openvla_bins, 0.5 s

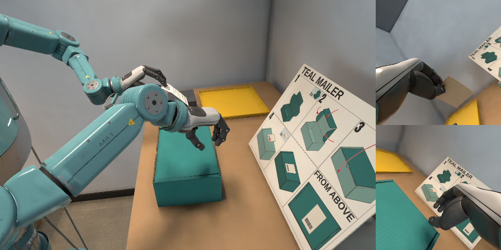R 50 42 614, 22 69 69, 89 -43 14, 23, tips 15 28 124, 21 66 125, 5 66 125. L -86 -136 856, 89 27 38, -42 82 40, 0, tips 15 -42 123, 21 -53 124, 4 -53 125. Base. Camera 512, -9 -85 -52

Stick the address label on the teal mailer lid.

128 128 128 128 128 128 62 128 128 128 128 128 128 128 128 128 146 175 49 134 138 123 0 128 128 128 128 128 128 128 128 128 128 128 128
